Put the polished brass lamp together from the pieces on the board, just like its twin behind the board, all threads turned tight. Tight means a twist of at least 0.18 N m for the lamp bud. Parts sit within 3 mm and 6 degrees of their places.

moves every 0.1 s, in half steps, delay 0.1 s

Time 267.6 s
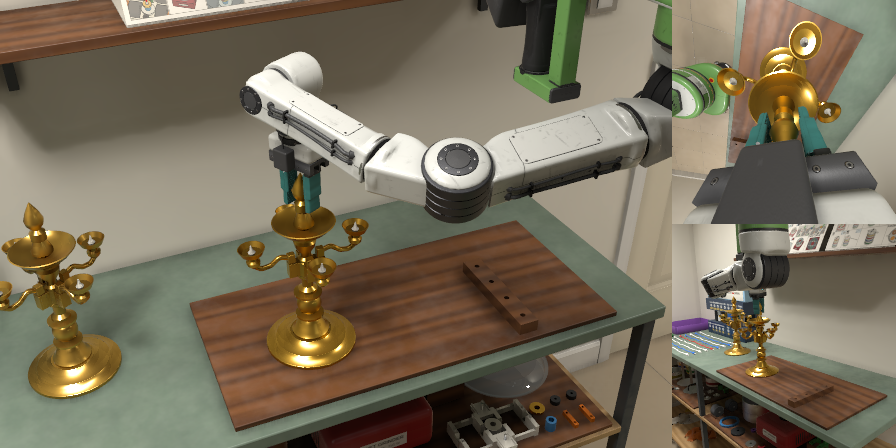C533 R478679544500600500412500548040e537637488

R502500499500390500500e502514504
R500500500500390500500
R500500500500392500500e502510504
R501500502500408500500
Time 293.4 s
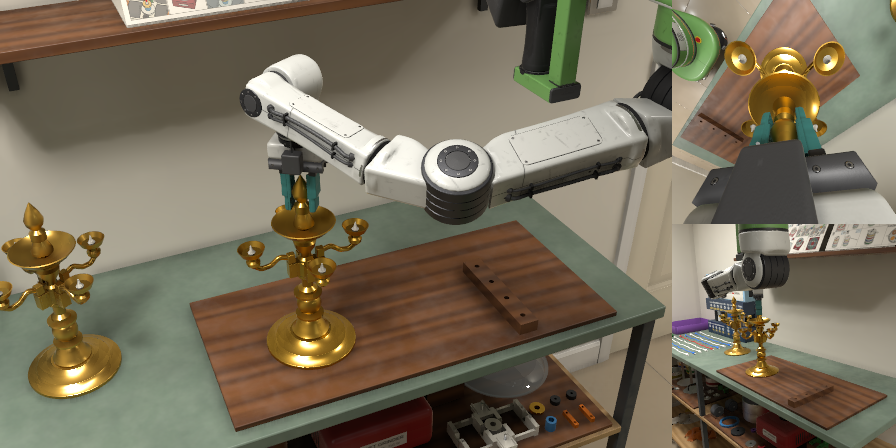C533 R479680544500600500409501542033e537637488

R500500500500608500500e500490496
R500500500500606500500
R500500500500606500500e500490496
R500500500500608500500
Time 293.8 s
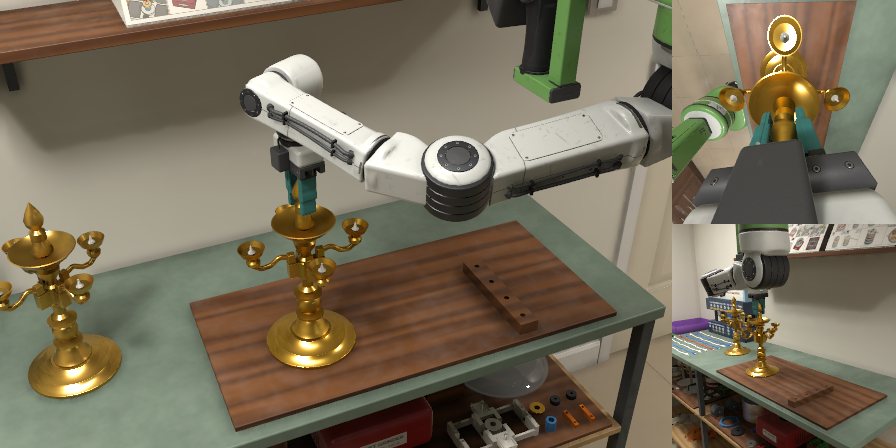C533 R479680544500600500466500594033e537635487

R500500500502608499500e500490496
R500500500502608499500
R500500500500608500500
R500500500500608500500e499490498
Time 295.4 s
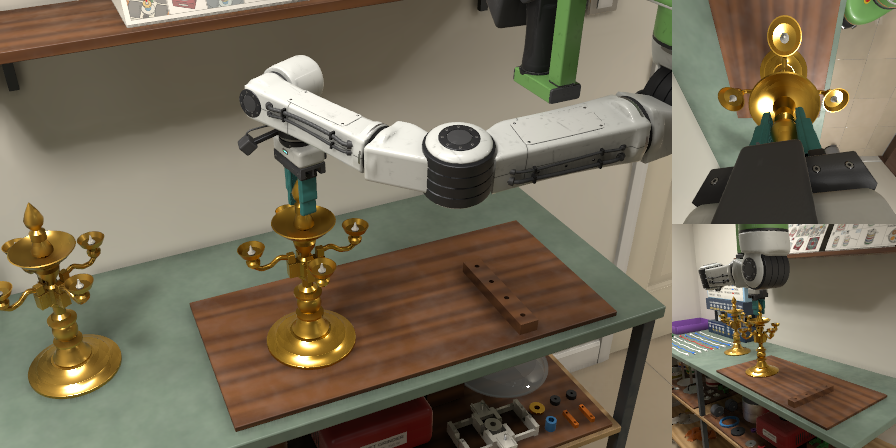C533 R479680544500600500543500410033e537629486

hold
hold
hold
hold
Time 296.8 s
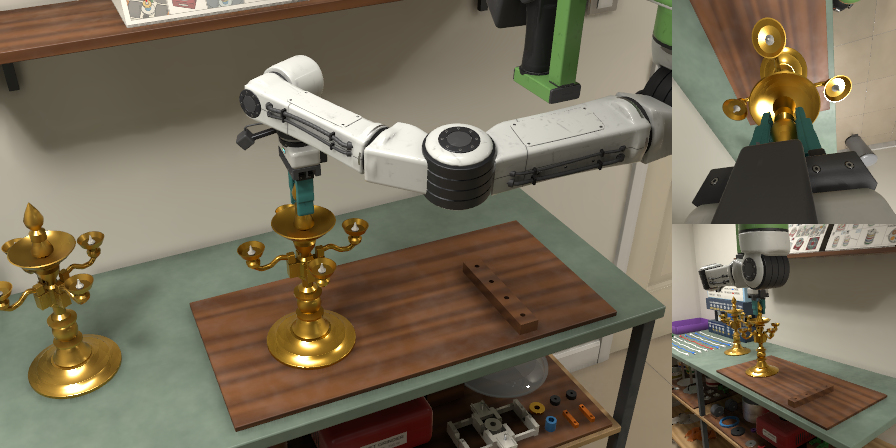C533 R479680544500600500531500405039e537630486

hold
hold
hold
Re502524504
Re500540511
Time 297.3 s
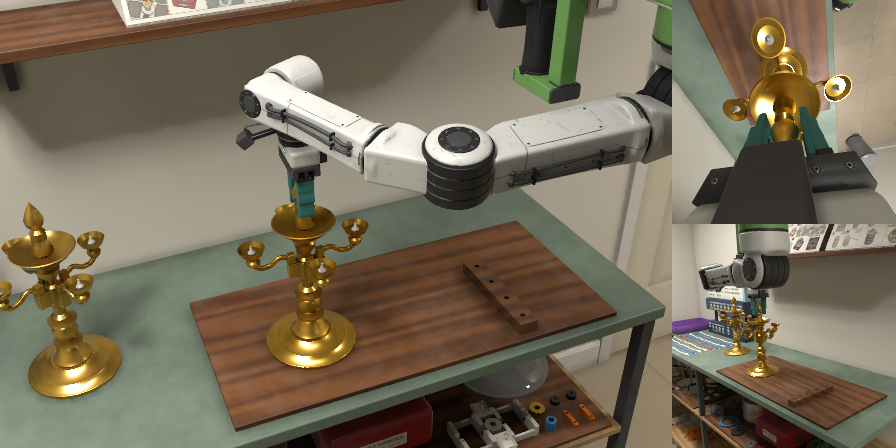C533 R478680544500600500531500405044e537631486

Re503546512
R500498500e504544514
Re504544516
Re504544520
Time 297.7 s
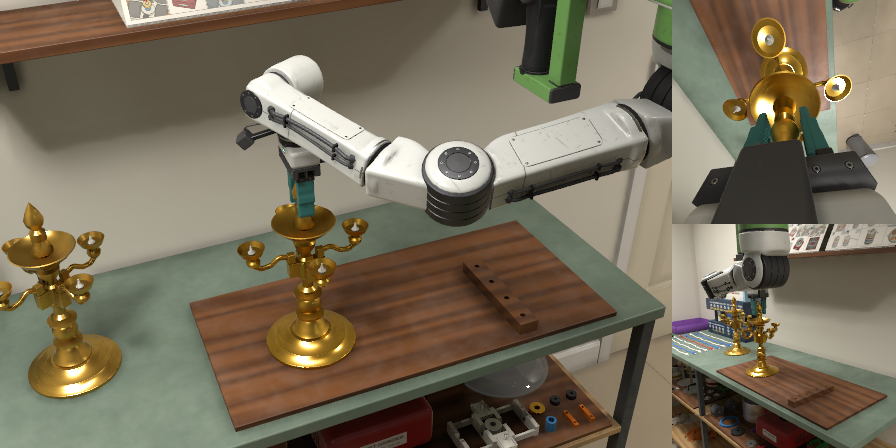C533 R479680544500600501531501405044e538641489

R500496500e503540523
R500476500e500520520
R502450499498496501500
R502428499
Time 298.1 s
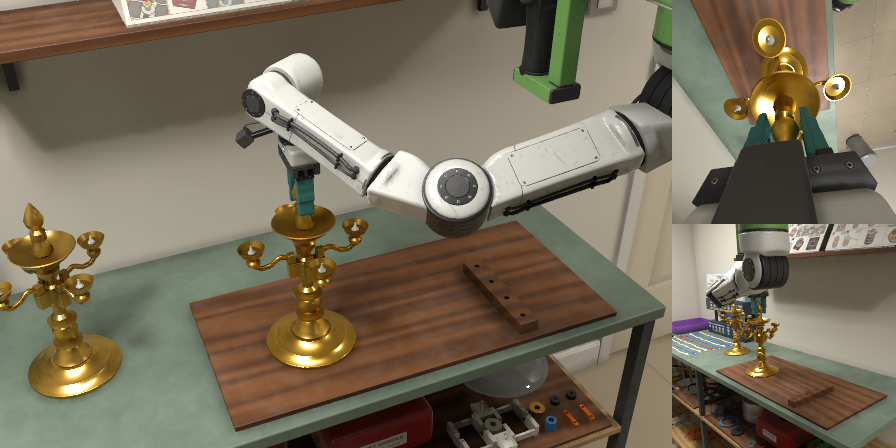C533 R479677544500600501531501405044e538645493

R497422499e488438498
R484444492e488442503
R465474480500498500500e494460502
R445506467
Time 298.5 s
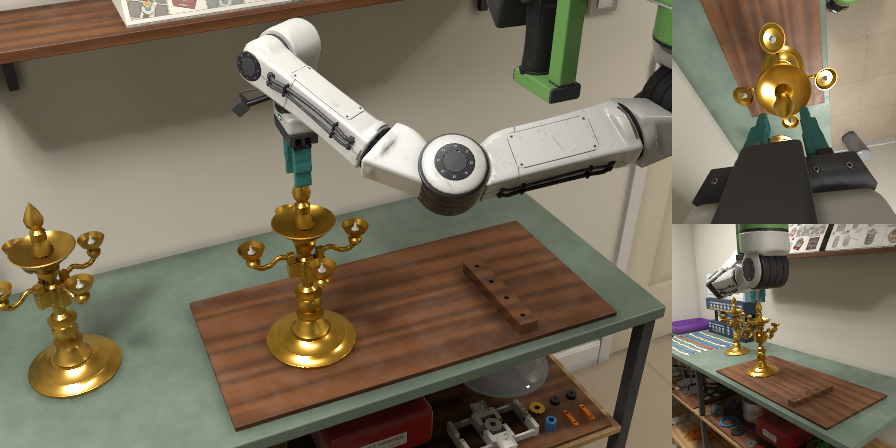C533 R476664542500600500533500406044e535634493

R429522450500496500500
R445520426500496500500
R474506407e511484454
R508488390501498502500e524480412
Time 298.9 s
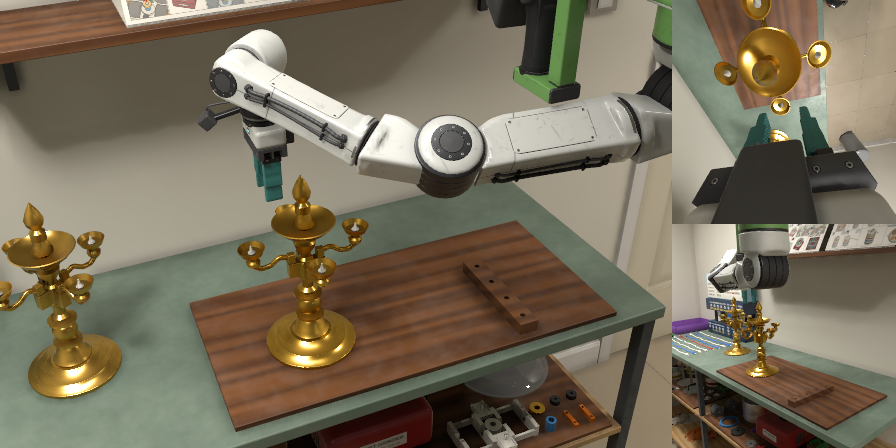C533 R465667530500600500535500406044e535630491

R536478385e537474387
R553480384500500500500e552472376
R561484388500502500500e559464382
R563496391e565478392
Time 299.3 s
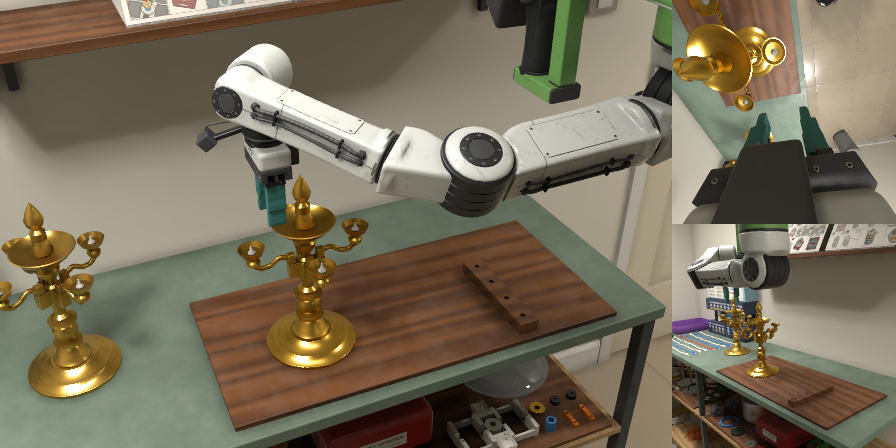C533 R472663506499600500535500406044e546624467

R564506399499504498500
R554512421501504497500
R538510445e542488450
R521506472500502500500
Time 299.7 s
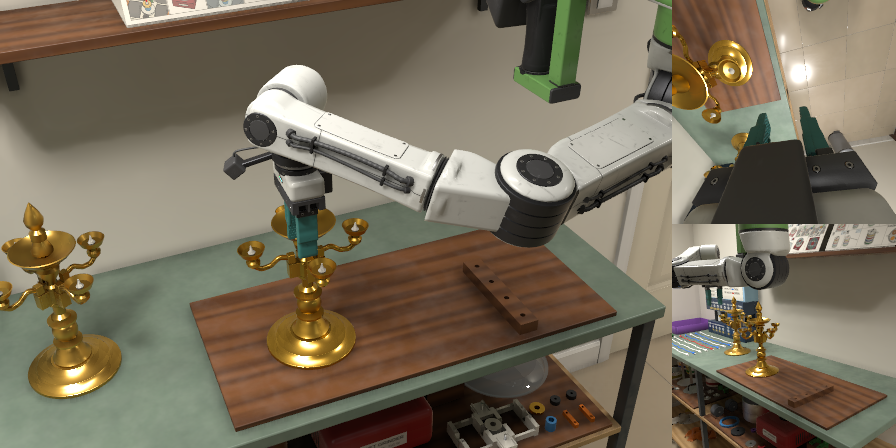C533 R484664487500600500533501406044e557623451

R509500490
hold
hold
hold
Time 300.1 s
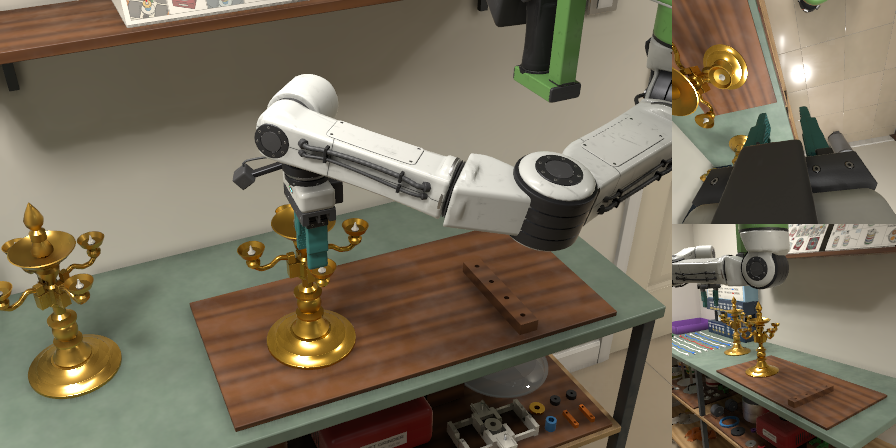C533 R486665485499600500532500405044e559622449

hold
hold
hold
hold
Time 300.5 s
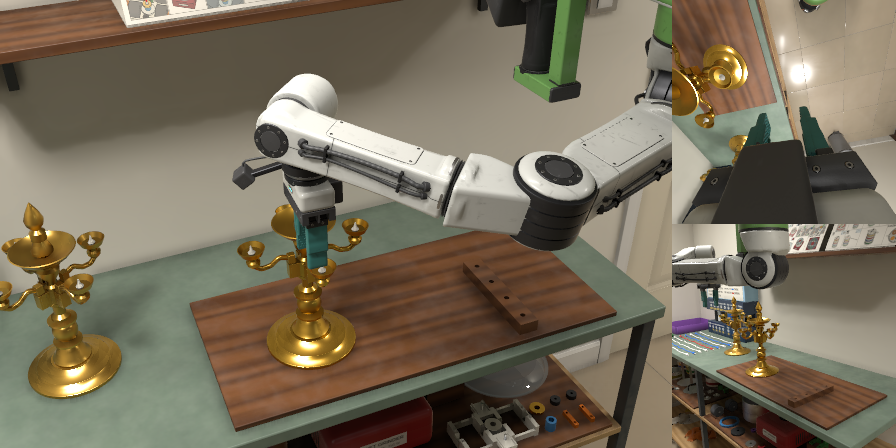C533 R486665485500600500533500405044e559622450

hold
hold
hold
hold
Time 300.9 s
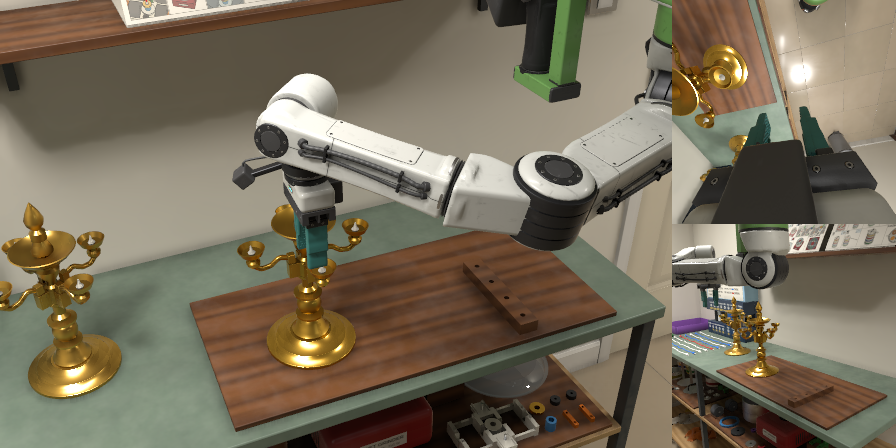C533 R486665485500600500533500405044e559622450

done
